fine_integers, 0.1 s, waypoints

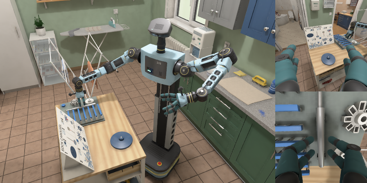R 474 -518 74, 0 0 -100, -50 -87 0, 31, tips 19 -24 132, 19 24 131, -19 24 131, -19 -24 131. L 424 278 422, 59 -75 -31, -79 -62 0, 112, tips 19 66 131, 19 -66 131, -19 -66 131, -19 66 131. Base. Camera 1239 735 1155, -64 -52 -57, -63 78 -1
47401,-51806,7420,30340,-8115,-26,3094,1857,-2356,13154,1857,2358,13114,-1857,2357,13114,-1857,-2382,13113,42363,27769,42182,19731,-9589,14366,11170,1857,6609,13105,1857,-6614,13101,-1857,-6614,13101,-1857,6614,13101,0,0,0

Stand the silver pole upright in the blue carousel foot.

47705,-51661,4309,30423,-8048,121,3175,1857,-2349,13158,1857,2346,13120,-1857,2346,13120,-1857,-2372,13119,42398,27858,42152,19706,-9583,14394,11170,1857,6612,13103,1857,-6616,13100,-1857,-6616,13100,-1857,6615,13100,-5,-68,5
